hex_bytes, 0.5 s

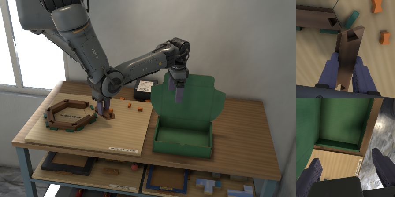R 138 736 1235, 0 100 0, 21 0 -98, 94. L -185 921 1365, 0 100 0, 69 0 72, 28. Base. Camera 1007, 2 53 85, 100 -3 0

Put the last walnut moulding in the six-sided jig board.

800800800800800800000C7780180A7F47F5C65FF4800800800
